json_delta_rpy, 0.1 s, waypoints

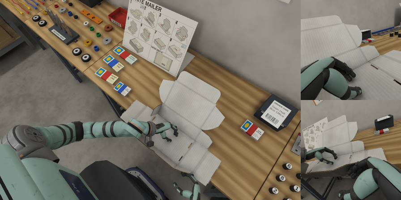R 312 -140 887, -6 89 -44, 99 -1 -16, 39, tips 12 13 104, 18 65 106, 3 66 105. L 431 -3 868, 6 -58 -81, -99 5 -11, 23, tips 12 -21 105, 18 -57 105, 3 -57 105. Base. Camera 238 -137 1678, 29 38 -88, 69 -72 -8

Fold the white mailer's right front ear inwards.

{"right": {"position": {"x": 28.9, "y": 11.3, "z": -0.7}, "rotation": {"roll": 1.8, "pitch": -2.5, "yaw": 1.2}, "grip": 0.50, "thumb": {"thumb_x": 0.2, "thumb_y": 0.2, "thumb_z": 0.0}, "index": {"index_x": 0.0, "index_y": 0.3, "index_z": 0.0}, "middle": {"middle_x": 0.0, "middle_y": -0.2, "middle_z": 0.0}}, "left": {"position": {"x": -0.7, "y": 0.2, "z": -12.2}, "rotation": {"roll": -0.2, "pitch": 1.7, "yaw": 0.2}, "grip": 0.32, "thumb": {"thumb_x": -0.9, "thumb_y": 1.3, "thumb_z": -0.5}, "index": {"index_x": 0.0, "index_y": 0.8, "index_z": 0.1}, "middle": {"middle_x": -2.6, "middle_y": -1.9, "middle_z": 2.9}}, "base": {"forward": 0.2, "left": 0.0, "turn_left": 0.0}}
